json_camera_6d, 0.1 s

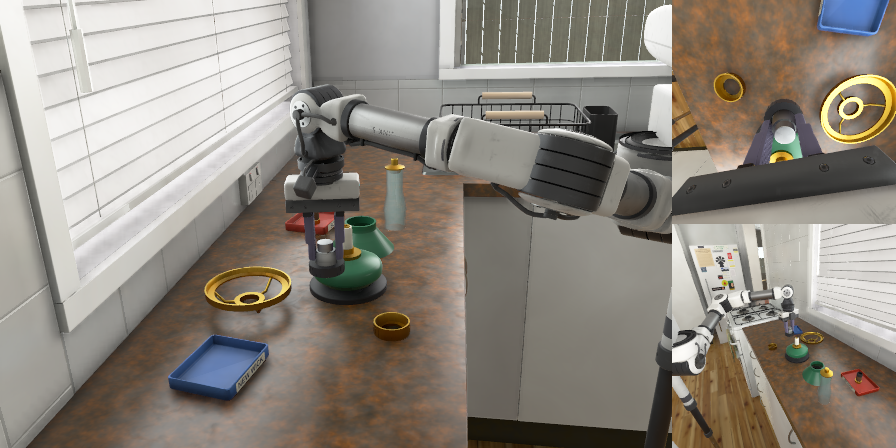R -16 42 998, 5 93 36, -100 3 4, 31. Base. Camera 513, -4 -93 -36
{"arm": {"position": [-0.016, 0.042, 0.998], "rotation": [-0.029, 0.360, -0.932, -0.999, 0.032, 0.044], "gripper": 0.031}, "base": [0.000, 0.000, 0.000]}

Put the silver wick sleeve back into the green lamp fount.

{"arm": {"position": [-0.013, 0.024, 1.004], "rotation": [0.411, 0.311, -0.857, -0.910, 0.186, -0.370], "gripper": 0.021}, "base": [0.000, 0.000, 0.000]}
